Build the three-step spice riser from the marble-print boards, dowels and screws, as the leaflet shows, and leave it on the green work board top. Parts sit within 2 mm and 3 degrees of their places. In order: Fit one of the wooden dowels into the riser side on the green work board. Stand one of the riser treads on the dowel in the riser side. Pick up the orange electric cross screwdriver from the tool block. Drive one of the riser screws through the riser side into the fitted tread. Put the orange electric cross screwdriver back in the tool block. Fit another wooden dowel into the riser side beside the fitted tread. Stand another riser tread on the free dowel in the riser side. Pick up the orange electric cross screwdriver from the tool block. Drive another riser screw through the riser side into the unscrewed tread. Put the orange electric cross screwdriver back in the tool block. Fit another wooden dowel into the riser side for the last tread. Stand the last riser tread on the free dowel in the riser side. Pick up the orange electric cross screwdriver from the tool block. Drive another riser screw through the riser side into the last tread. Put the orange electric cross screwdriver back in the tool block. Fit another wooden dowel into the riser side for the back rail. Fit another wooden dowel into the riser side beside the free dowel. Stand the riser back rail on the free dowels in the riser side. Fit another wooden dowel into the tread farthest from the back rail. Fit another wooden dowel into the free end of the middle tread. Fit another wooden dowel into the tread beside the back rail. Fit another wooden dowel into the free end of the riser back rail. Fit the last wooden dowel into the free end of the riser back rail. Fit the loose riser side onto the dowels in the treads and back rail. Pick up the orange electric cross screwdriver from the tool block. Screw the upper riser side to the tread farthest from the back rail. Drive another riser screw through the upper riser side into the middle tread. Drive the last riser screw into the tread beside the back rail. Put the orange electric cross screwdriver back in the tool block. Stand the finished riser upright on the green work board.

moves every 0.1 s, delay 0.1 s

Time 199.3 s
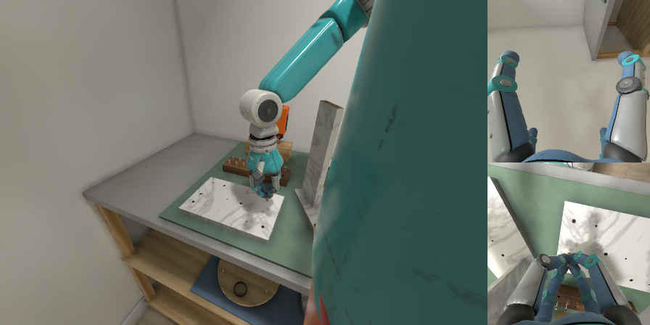C530 R515576341512599497447509584002t500492623i508500622m500508622r493500623e557473360 L396555240486501599569572509126t500586615i586500615m500414615r414500615e406509133 E441530

B428498524
B429498523
B429498523
B432498523
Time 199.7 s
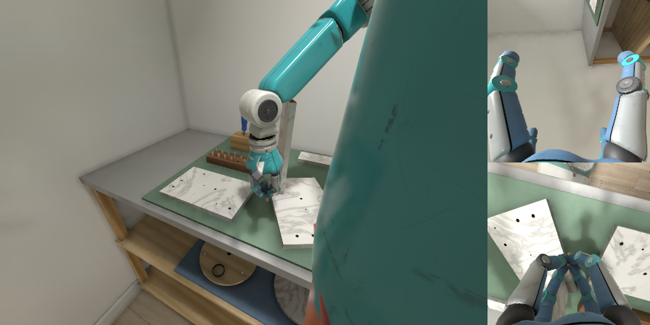C530 R515576341512599497447509584002t500492623i508500622m500508622r493500623e557473361 L396555240485501599568572510126t500586615i586500615m500414615r414500615e406510133 E441530

B433498523
B438499521
R500499500 B442499520
B447499520
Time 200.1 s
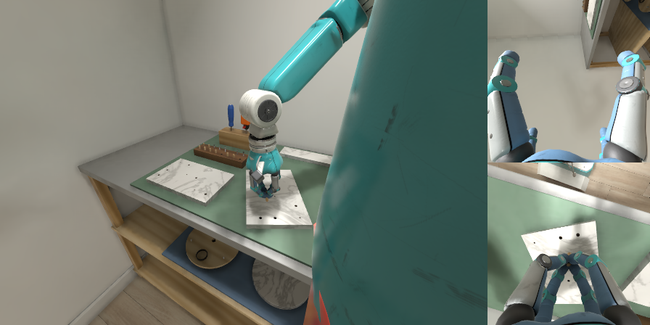C530 R515576341512599497447509584002t500492623i508500622m500508622r493500623e557473361 L396555240485501599568572510126t500586615i586500615m500414615r414500615e407510133 E441530

B452499519
B458499518
B466499517
B472499515
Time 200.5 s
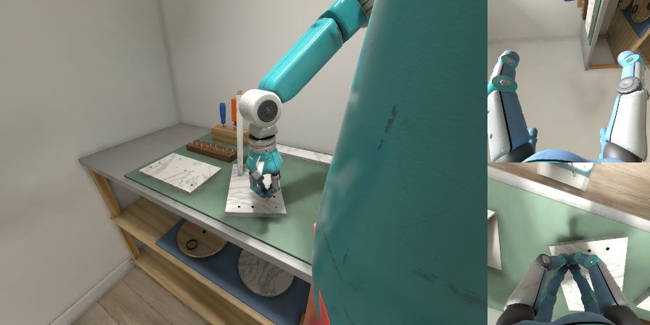C530 R515576341512599497447509584002t500492623i508500622m500508622r493500623e558473360 L396555240485501599568572510126t500586615i586500615m500414615r414500615e408510132 E441530

B480499513
B488500510
hold
hold
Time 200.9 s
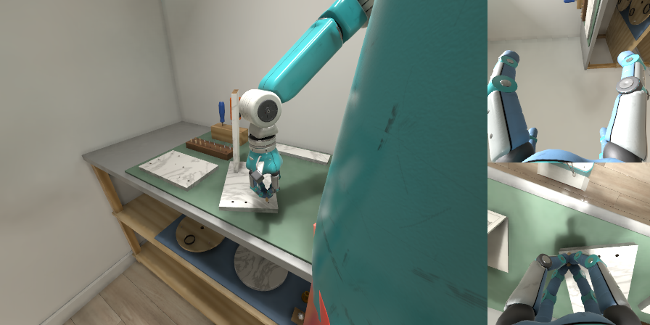C530 R515576341512599497447509584002t500492623i508500622m500508622r493500623e559473359 L396555240485501599568572510126t500586615i586500615m500414615r414500615e409510131 E441530

hold
L501498500
hold
Ri476499483m500477484r525499482
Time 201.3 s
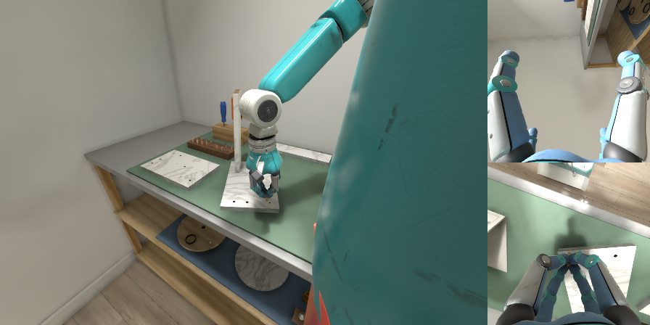C530 R515576341512599497447509584002t500492623i508500622m500508622r493500623e559473359 L396555240486501599568572509126t500586615i586500615m500414615r414500615e410510131 E441530

R500499500
hold
hold
R501499500500499500500 B500500500
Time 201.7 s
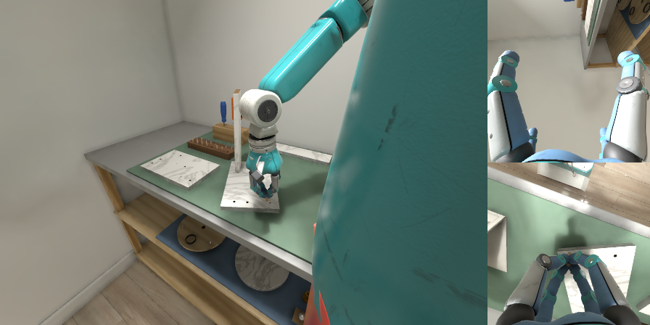C530 R515576341512599497447509584002t500492623i508500622m500508623r493500623e559473359 L396555240485501599568572509126t500586615i586500615m500414615r414500615e410510131 E441530

R500499502500496500500
R499499506499490501500
R499500512498480502500
R499500518498470503500
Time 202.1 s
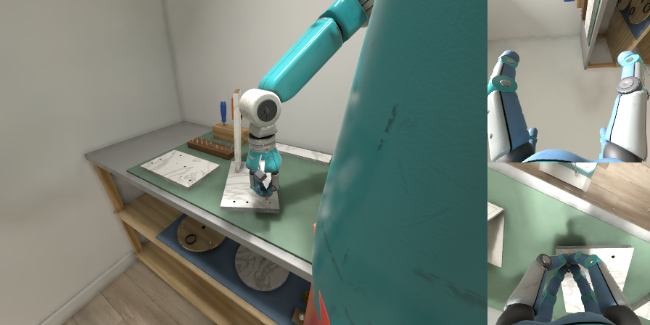C530 R515576343511599498438509578002t500492623i508500622m500508623r493500623e559473359 L396555240485501599568572509126t500586615i586500615m500414615r414500615e410510131 E441530

R498501522498464503500
R497501523499462503500
R497500524499460503500
R497500524499459503500
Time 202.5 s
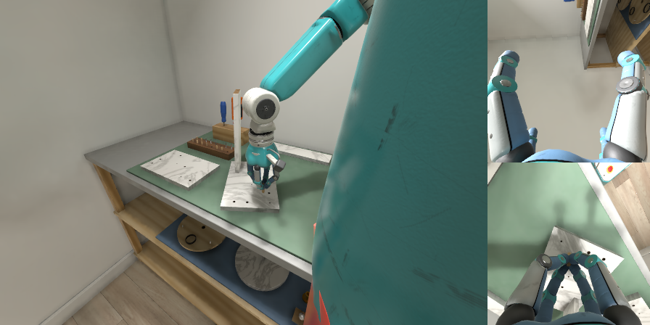C530 R514577352507600501407507535002t500492623i508500622m500508623r493500623e560472359 L396555240485501599568572509126t500586615i586500615m500414615r414500615e410510131 E441530

R497501525499458503500e499497500
R498501524500459502500e498497500
R497501526501457502500e496499501
R497501526501455502500
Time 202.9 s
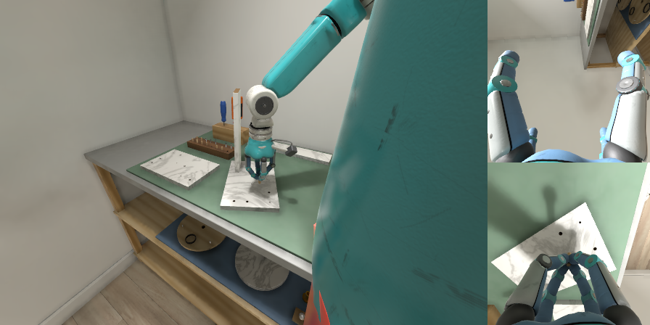C530 R512577364502600503404503474002t500492623i508500622m500508623r493500623e560470359 L396554240485501599569572509126t500586615i586500615m500414615r414500615e410509131 E441530

R498501526502456501500
R498502525503457501500
R497501524503459501500
R497501523503459500500
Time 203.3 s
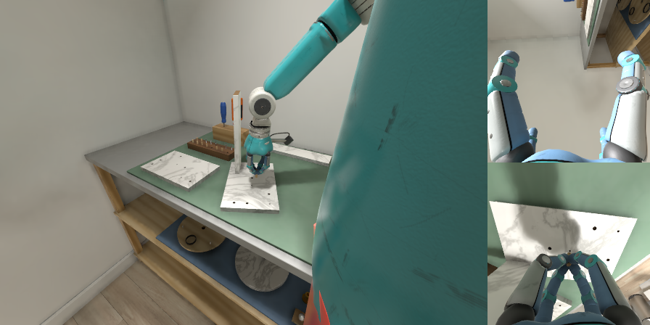C530 R510580375497600506438503421002t500492623i508500622m500508623r493500623e559472359 L396556240485501599568572509126t500586615i586500615m500414615r414500615e410510131 E441530

R498501522503462500500
R498500520504465500500
R499499514503475500500
R500499508502485500500e496500501 Le499500500
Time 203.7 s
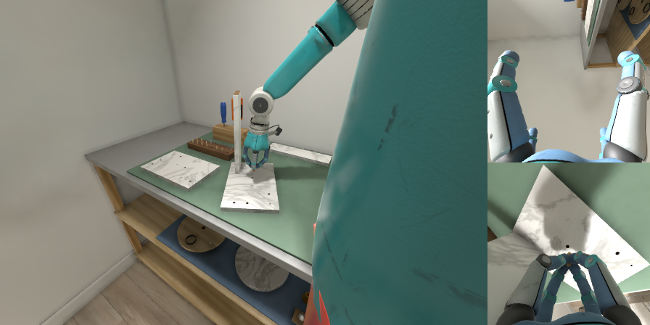C530 R509581384493599508487507401002t500492623i508500622m500508623r493500623e558474359 L396556240485501599568572509126t500586615i586500615m500414615r414500615e410510131 E441530

R500499504501493500500
hold
hold
R501499499i476499483r524499482
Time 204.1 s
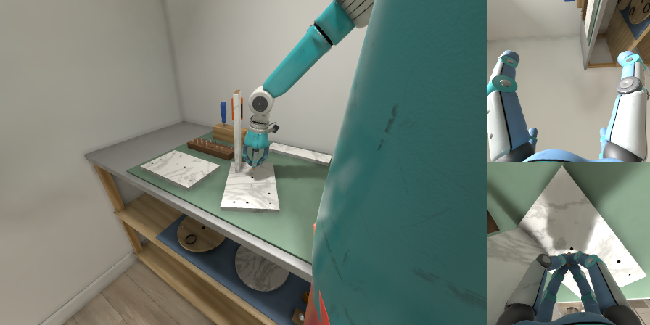C530 R509581386492599509496509400002t500492623i508500622m500508623r493500623e557473359 L396555240486501599569572509126t500586615i586500615m500414615r414500615e410510131 E441530

Ri476499483r524499482
Ri476499483r525499482
Ri476499483r524499482
Ri476499483m501477484r524499482
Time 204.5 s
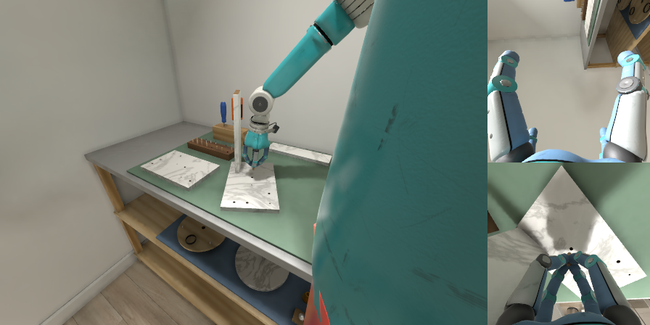C530 R509581386492599509496509400002t500492623i508500622m500508623r493500623e557473359 L396555240485501599568572509126t500586615i586500615m500414615r414500615e410510131 E441530

Rt500518488i474499481m501475482r526499480
R500501499t500519486i473499479m501474480r528499478
R499504499499500499500i473499479m501473480r528499478
R498509499497500499500i473499479r528499478
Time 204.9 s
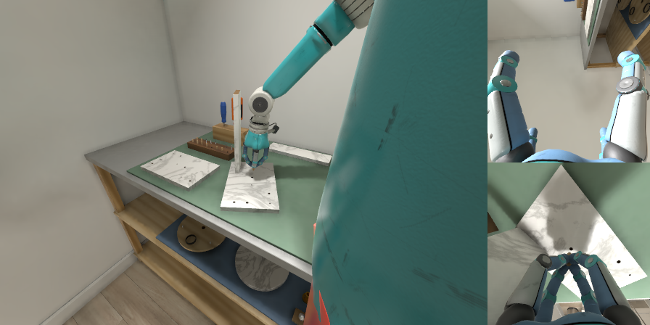C530 R509581386492599509496508400002t500493622i508500622m500508622r493500623e557473359 L396555240485501599568572509126t500586615i586500615m500414615r414500615e409510131 E441530

R497513498497500499500i473499479r528499478
R498513498498500498500t500519487i473499478m501473479r528499478
R499511498498500499500i473499478r528499478
R500508499i473499478r528499478
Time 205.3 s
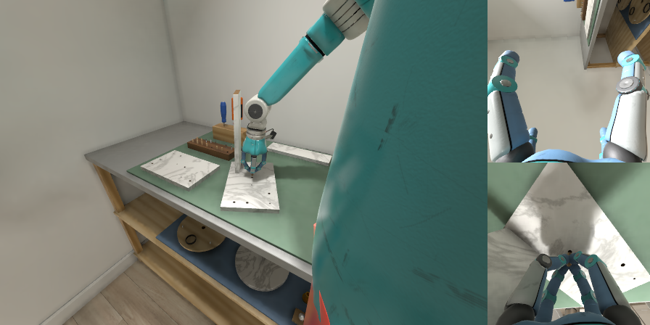C530 R508587385494600505496505400002t500493622i508500622m500508623r493500623e554478360 L396555240485501599568572509126t500586615i586500615m500414615r414500615e410510131 E441530

R501506500i473499479r528499478
R500504500
R500503499
hold
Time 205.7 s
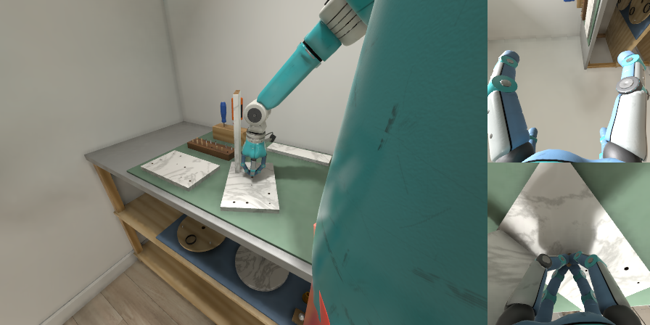C530 R508589385494600504496504400002t500493622i508500622m500508622r493500623e552480360 L396555240485501599568572510126t500586615i586500615m500414615r414500615e409510132 E441530

hold
R500504499t500523483i468499472m501468473r533499471
R500506499t500532470i459499452m500459452r541499450
R500507499t500534466i458500446m500458446r542500444
R500509499i458500445m500458446
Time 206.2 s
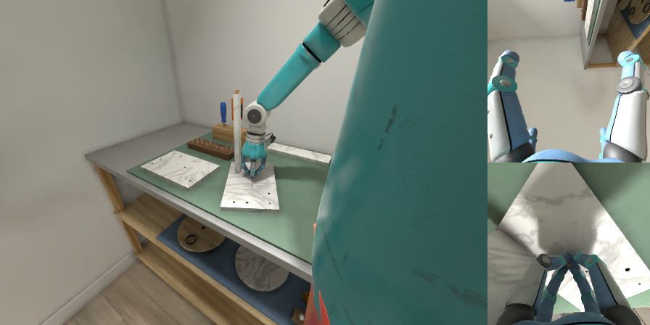C530 R508590385494600504496504400001t500493622i508500622m500507622r493500622e552481360 L395555240485501599568572510126t500586615i586500615m500414615r414500615e409510132 E441530

R501510499t500533466
R501510498r541500446
R501510498499499499500m500458445r541500445
hold
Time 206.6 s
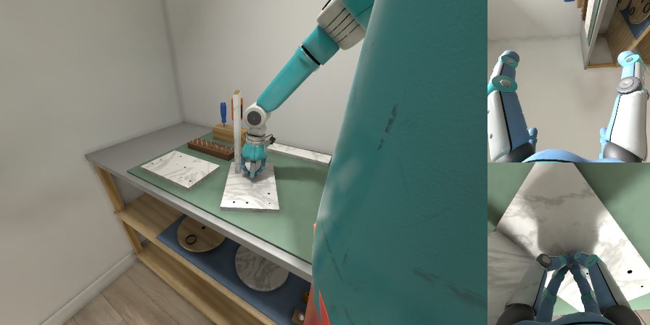C530 R508591386494600505496504400000t500494621i508500622m500507622r494500622e552482360 L395555240485501599568572510126t500586615i586500615m500414615r414500615e409510132 E441530

hold
R501504498
R501500498t500527476i463500462m500462461r537500461
R501499498500500500500t500511493i484500490m500484490r516500490
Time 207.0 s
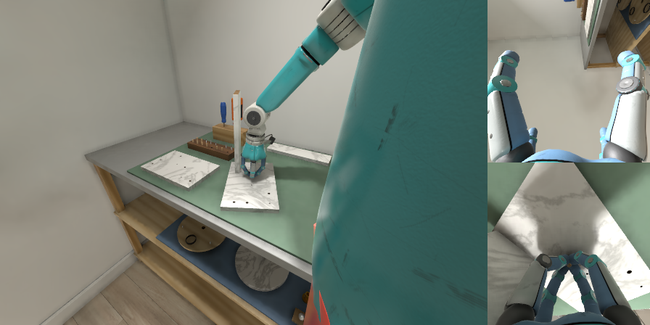C530 R508591385495600504496504400000t500494621i507500622m500507622r494500622e552482360 L396555240485501599568572510126t500586615i586500615m500414615r414500615e409510132 E441530

Rt500499500i501500500m500501500r499500500
Rt500498500i502500500m500502500r499500500
Rt500498499i502500499m500503499r498500499
Rt500497499i503500500m500504500r497500499
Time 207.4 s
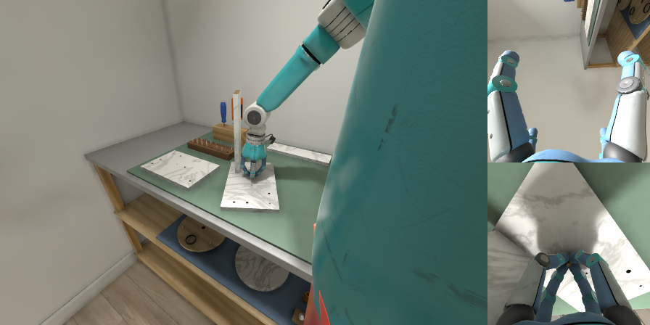C530 R508591385494600504496504400006t500490622i510500622m500509622r491500623e552482360 L396555240485501599568572510126t500586615i586500615m500414615r414500615e409510131 E441530

Rt500494500i506500500m500507500r493500499
Rt500493501i506500501m500506501r492500501
Rt500496501r494500501
Rm500502501r497500501
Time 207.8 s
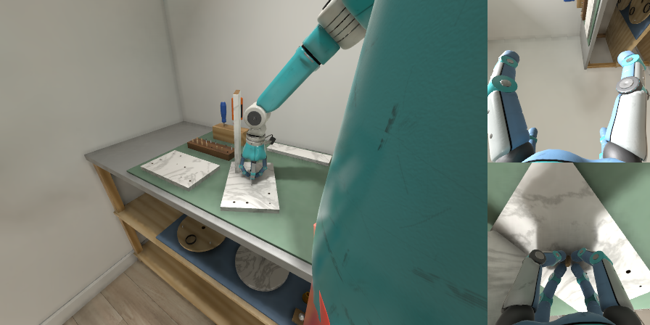C530 R508591385495600504496504400018t500484622i515500622m500515622r485500622e552482360 L396555240485501599568572509126t500586615i586500615m500414615r414500615e409510131 E441530

hold
hold
R500498500
R500494500
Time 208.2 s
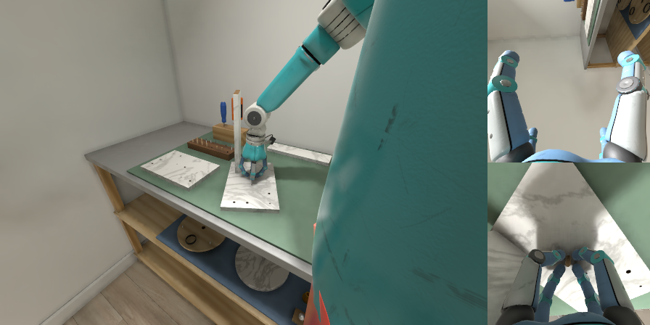C530 R508591385495600504496504400020t500483623i516500623m500516623r483500623e552482360 L396555240485501599568572509126t500586615i586500615m500414615r414500615e410510131 E441530

R500488499
R499478496
R497469491
R494461484
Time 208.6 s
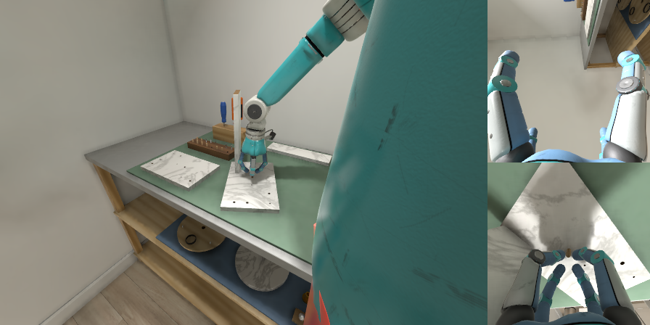C530 R507585384495600504496504400020t500483623i516500623m500516623r483500623e554478360 L396555240485501599568572509126t500586615i586500615m500414615r414500615e410510131 E441530

R492458479e509471498
R490454475e512470496
R488451472
R488450471
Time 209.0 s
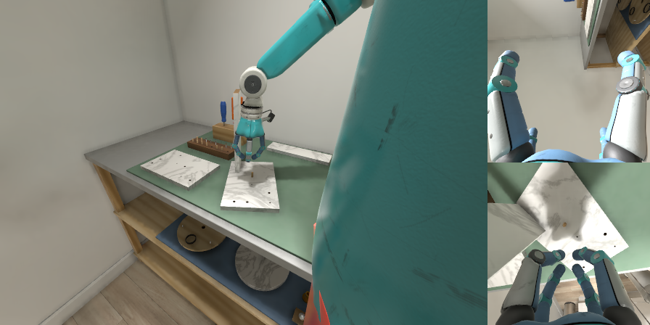C530 R503565374494600504496504400020t500483623i516500623m500516623r483500623e559465359 L396555240486501599569572510126t500586615i586500615m500414615r414500615e410509131 E441530

R489451472
R489453473
R489455474
R489456474
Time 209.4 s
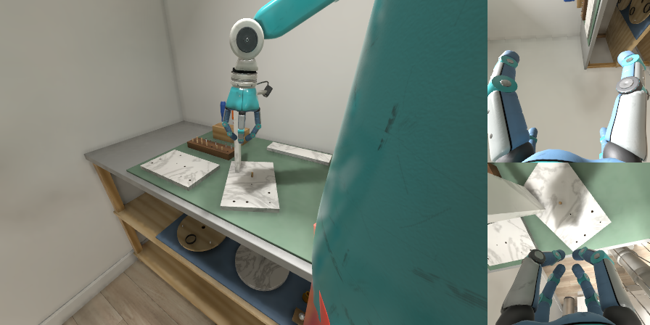C530 R498545363494600505496504400020t500483623i516500623m500516623r483500623e565457356 L396554240486501599568572510126t500586615i586500615m500414615r414500615e409509131 E441530

R491460476
R493470483
R496481490
R498491495
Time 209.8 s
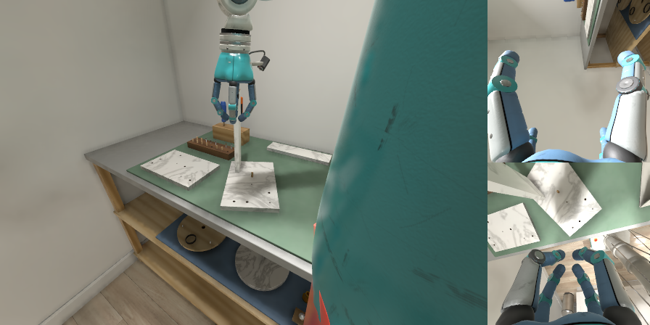C530 R494530354495600504496504400020t500483623i516500623m500516623r483500623e566453355 L396555240485501599568572510126t500586615i586500615m500414615r414500615e409509131 E441530

hold
hold
hold
B500500505
